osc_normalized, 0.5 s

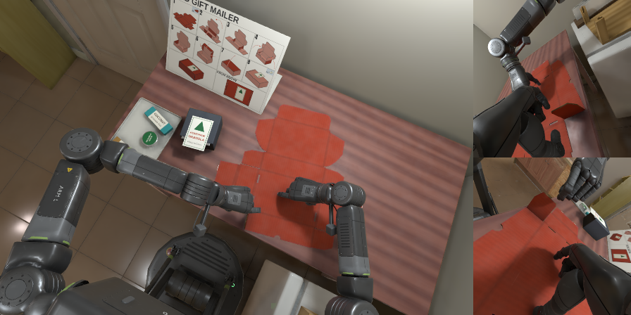R 496 -224 904, 4 1 -100, -19 98 0, 67, tips 17 -9 122, 15 102 124, 6 43 75, -10 40 66, -22 39 60. L 374 -74 969, 3 -7 -100, -32 95 -8, 26, tips 16 -18 106, 16 -75 107, 6 -43 74, -10 -40 66, -21 -39 60. Base. Camera 273 -99 1870, 26 12 -96, 44 -90 1

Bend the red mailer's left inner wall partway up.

[-0.001, 0.003, 0.001, 0.000, 0.000, 0.000, -0.07, 0.000, 0.000, 0.000, 0.000, 0.000, 0.000, 0.000, 0.000, 0.000, 0.000, 0.000, 0.000, 0.000, 0.000, 0.000, 0.280, 0.538, -0.273, -0.113, -0.037, 0.171, 0.47, 0.000, 0.000, 0.000, 0.000, 0.000, 0.000, 0.000, 0.000, 0.000, 0.000, 0.000, 0.000, 0.000, 0.000, 0.000, 0.000, 0.000, 0.000]
